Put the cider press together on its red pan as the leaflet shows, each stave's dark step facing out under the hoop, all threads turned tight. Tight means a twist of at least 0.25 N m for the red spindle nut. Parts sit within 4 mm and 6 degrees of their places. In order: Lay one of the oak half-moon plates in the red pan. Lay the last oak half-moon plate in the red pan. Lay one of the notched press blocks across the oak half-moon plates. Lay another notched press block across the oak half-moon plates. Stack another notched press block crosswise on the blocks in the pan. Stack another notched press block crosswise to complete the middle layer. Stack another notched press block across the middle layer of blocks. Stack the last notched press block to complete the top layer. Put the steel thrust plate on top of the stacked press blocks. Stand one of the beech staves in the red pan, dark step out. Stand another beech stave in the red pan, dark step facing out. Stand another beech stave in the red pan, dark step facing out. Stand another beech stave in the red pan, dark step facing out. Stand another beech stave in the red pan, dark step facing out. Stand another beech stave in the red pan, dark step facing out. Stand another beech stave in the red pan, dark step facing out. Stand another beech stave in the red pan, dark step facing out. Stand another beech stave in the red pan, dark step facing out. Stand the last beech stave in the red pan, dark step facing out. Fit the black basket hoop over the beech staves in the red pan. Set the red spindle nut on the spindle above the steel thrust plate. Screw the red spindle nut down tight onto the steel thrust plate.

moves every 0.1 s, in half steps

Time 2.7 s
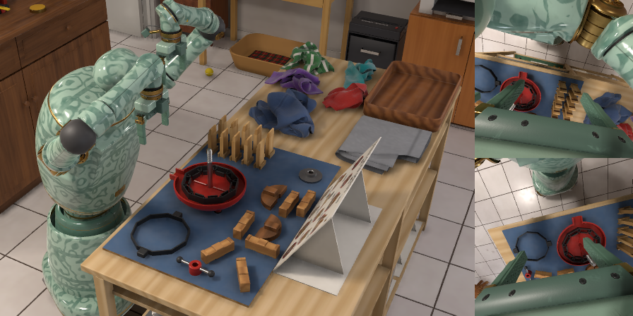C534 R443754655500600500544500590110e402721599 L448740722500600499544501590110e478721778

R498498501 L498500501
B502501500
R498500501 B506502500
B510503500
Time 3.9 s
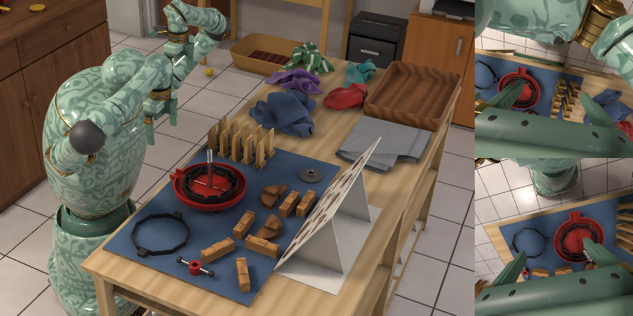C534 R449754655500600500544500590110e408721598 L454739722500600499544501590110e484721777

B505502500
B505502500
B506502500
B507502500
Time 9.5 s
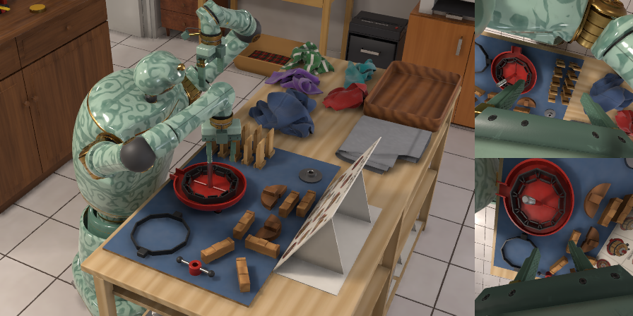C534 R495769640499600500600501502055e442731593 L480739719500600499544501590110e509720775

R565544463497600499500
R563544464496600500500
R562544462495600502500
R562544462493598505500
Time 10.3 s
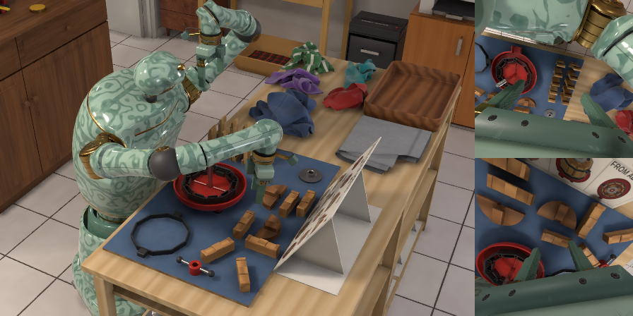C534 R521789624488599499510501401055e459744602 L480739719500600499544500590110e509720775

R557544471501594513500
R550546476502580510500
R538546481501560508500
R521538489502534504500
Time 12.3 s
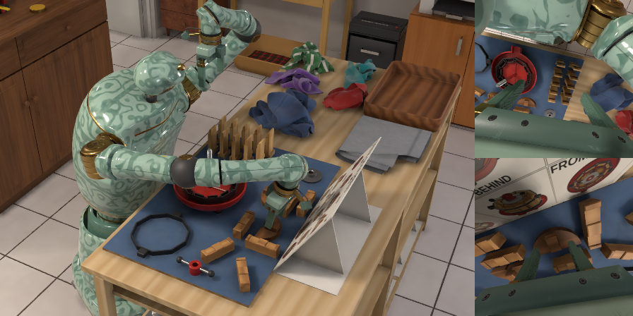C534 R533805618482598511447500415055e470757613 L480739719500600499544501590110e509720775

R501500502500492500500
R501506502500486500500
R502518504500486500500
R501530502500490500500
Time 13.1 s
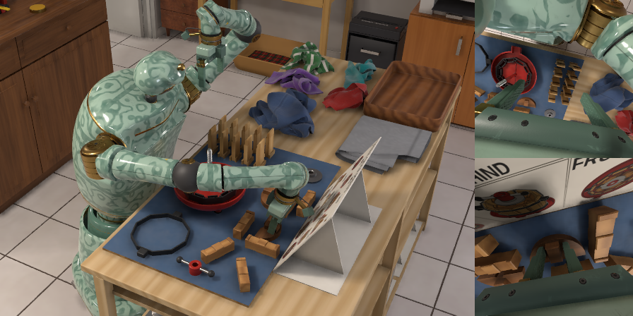C534 R533813619481598510456500410035e471761613 L480739719500600499544501590110e509720775

R498500501499500498476
R498498501
R500494500500500500500
R500486500
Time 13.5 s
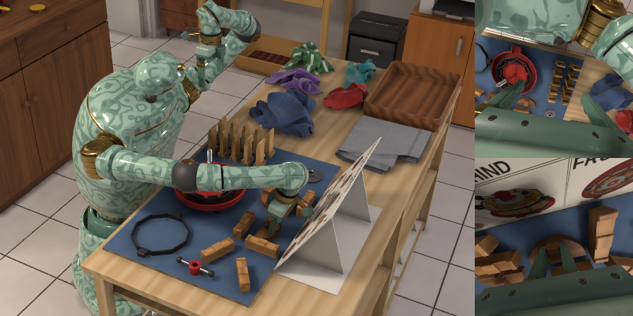C534 R534813619481598510456500410024e471761613 L480740719500600499544501590110e509721775

R496468502
R490448502500504500500
R475426507500516500500
R455414511500528500500e457458442
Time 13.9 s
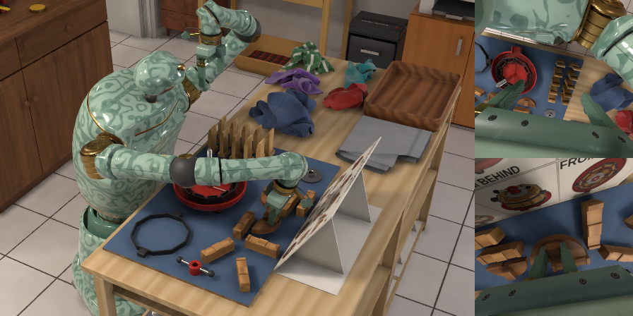C534 R532803619482598510451500413024e469755611 L480740719500600499544501590110e509720775

R428422516501544502500
R410442520501556502500
R412464519501556502500
R428482516501544502500
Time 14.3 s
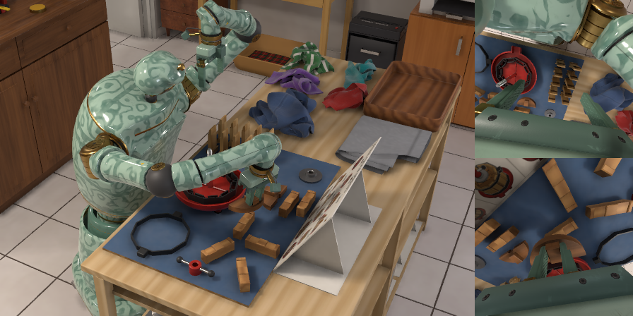C534 R515790623487598516423500436024e455752592 L480739719500600499544501590110e509721775

R455494511501528502500
R471498508501520502500
R463498510501526502500
R442498517501538502500
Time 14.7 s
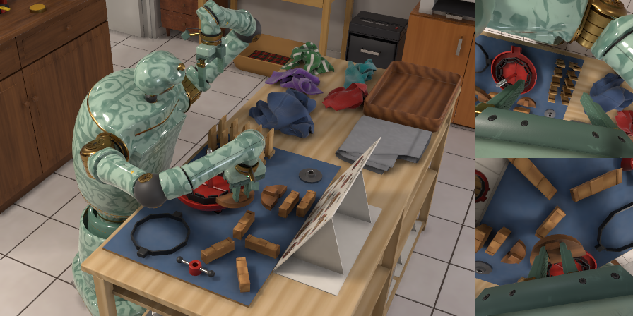C534 R507789625490598518412500453024e448755586 L480740719500600499544501590110e509721775

R417500530500556500500
R401500543500570500500
R407498552501572502500
R426498556503562503500
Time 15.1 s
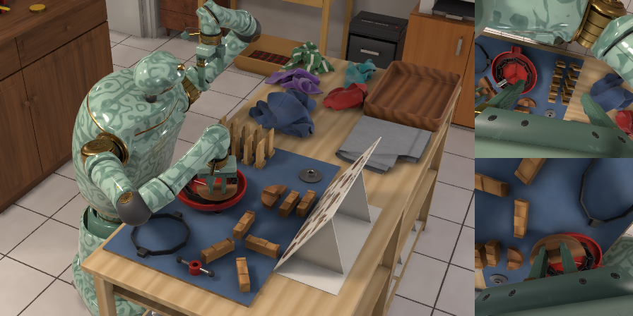C534 R489789633500598520400501498024e438764578 L480739719500600499544501590110e509721775

R452500550503546501500
R472500536501528502500
R482500530501518502500
R486502532501518502500e523516512
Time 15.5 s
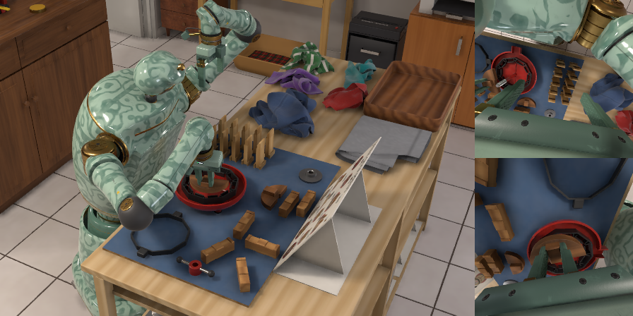C534 R481789642505598520403500523024e440767578 L480739719500600499544501590110e509720775

R482508547500526500500
R477516556500532500500
R482520543502524499500
R490522522502512499500
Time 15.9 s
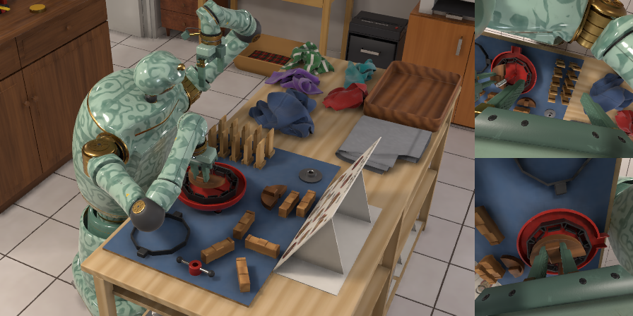C534 R477792652509598519409500541024e447772582 L480739719500600499544501590110e509720775

R496524506
R498520501
R498510501
R500502500
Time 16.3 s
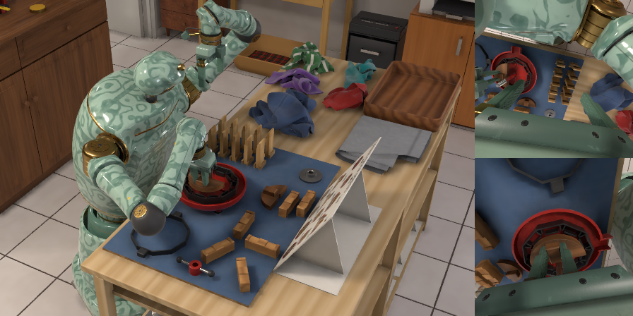C534 R477797653509598519410500543024e446775582 L480739719500600499544501590110e509720775

hold
hold
hold
R499500503
R501502506
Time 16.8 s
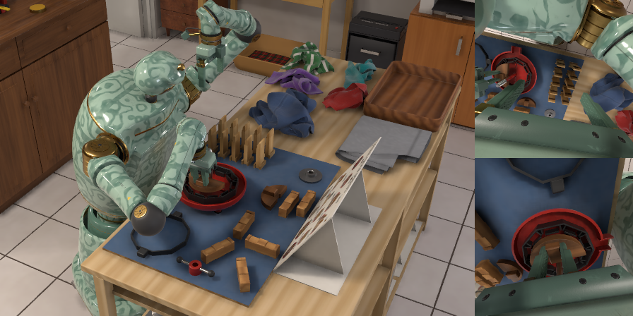C534 R477797653509598519410500543024e446775582 L480739719500600499544501590110e509720775

R504506509
R504506509
R502506510501500502500
R501506508
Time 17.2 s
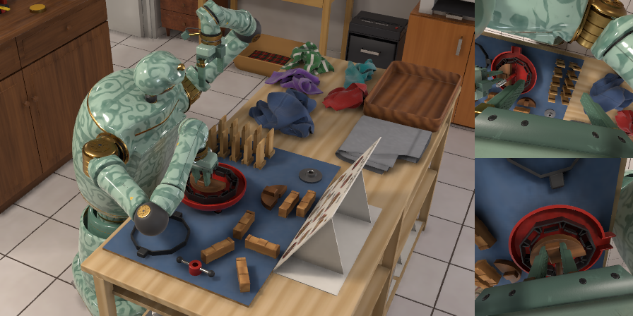C534 R478799655508598519410499543024e448776584 L480739719500600499544501590110e509720775

R502506505
R502508504
R499508503
R498510501
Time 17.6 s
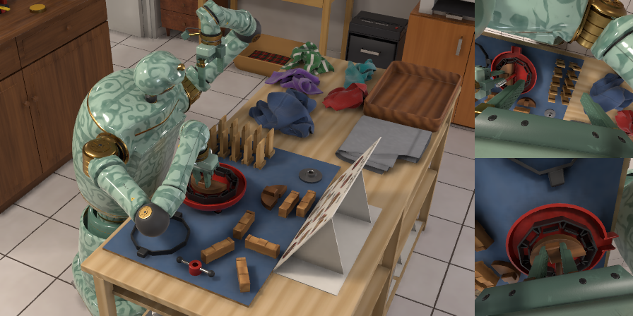C534 R478801656508598519410499543024e449778584 L480739719500600499544501590110e509720775

R497510499
R498510501
R500510500
R500510500
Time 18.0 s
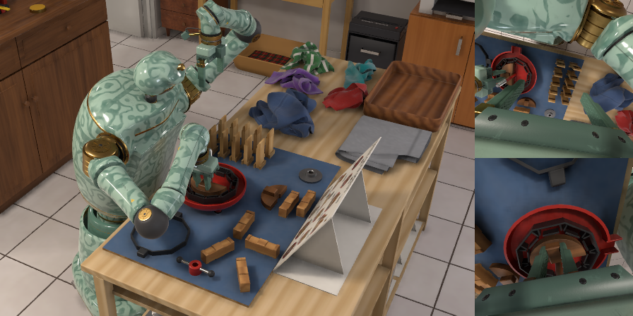C534 R478803655508598519410499543024e448779584 L480739719500600499544501590110e509720775

R498510501
R498510501
R498508501
hold
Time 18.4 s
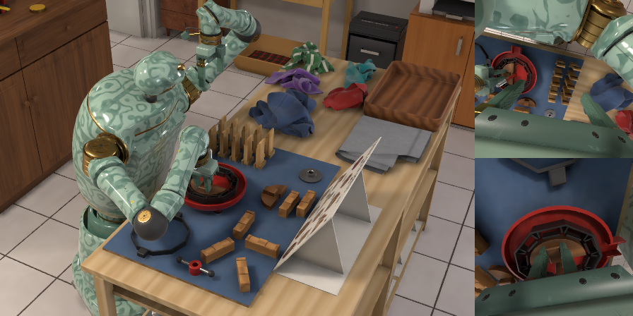C534 R478805655509598519410500543024e447781584 L480739719500600499544501590110e509720775

hold
hold
R500500500498500501511
hold
hold
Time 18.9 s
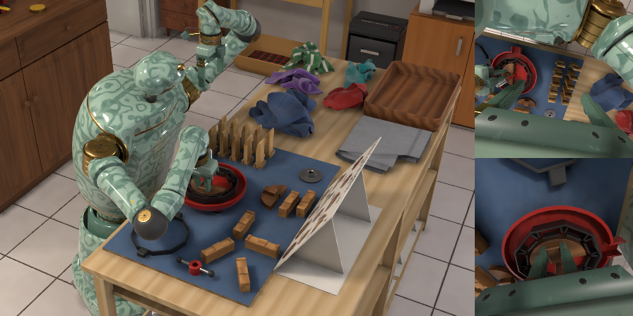C534 R478805655509598519410500543024e448781584 L480739719500600499544501590110e509721775

hold
R498500501
hold
R498492501 L503504497500494500460
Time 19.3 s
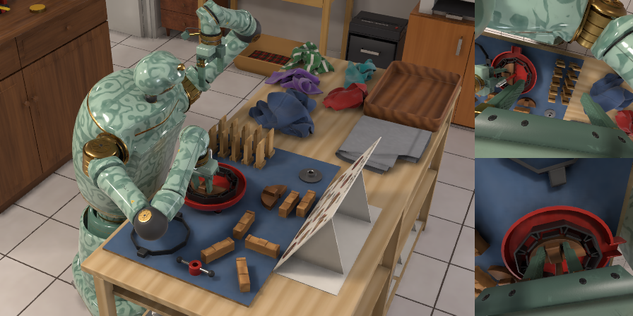C534 R478805655509598519410500543035e448781584 L480740719500600499543501590110e509721775

R500478500 L509512490500482500460
R500472500 L518524477499462498460
R498476501 L530538465501440497481
R498476490 L539550454501422497500
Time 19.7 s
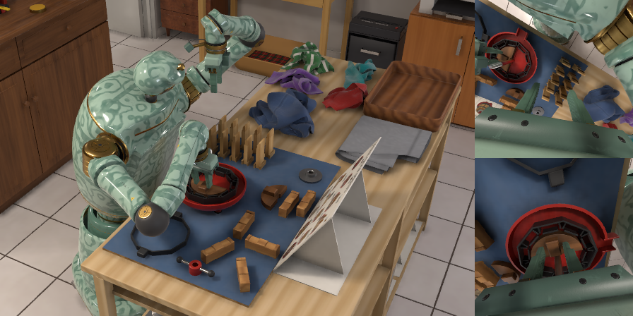C534 R478800655509598519410500543035e449777584 L485746713501600500510500599055e513723771

R498466475 L545558448499412498500
R497460449496500502500 L548562444499404498500
R495462419493500503500 L547562442498402501500
R492466398493500505500 L547560442496404502500
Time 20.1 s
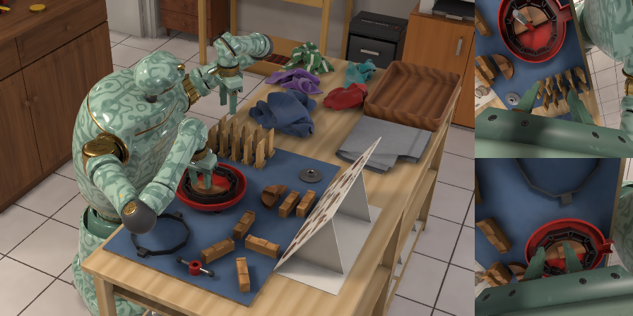C534 R478792642507598516410500543035e441771579 L496759701500600500443500582055e520731763

R493470389493500503500 L547560442496404502500
R493470385491500504500 L549562442495402502500e533562461
R493470385491500504500 L548562440492404501500
R494470387491502504500 L548562440487404501500
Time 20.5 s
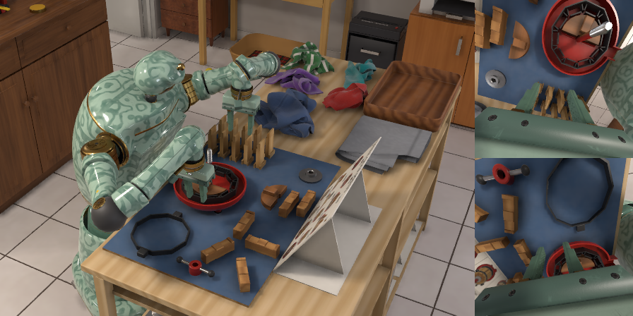C534 R477786617504599511410499543035e423763571 L506772688499600496403500525055e527744755

R494470387491502504500 L548560440485404500500
R493468385491500504500 L552560440481404497500
R493470385490500502500 L552558440477406493500
R495470389490500502500 L553558442477408486500e509564472
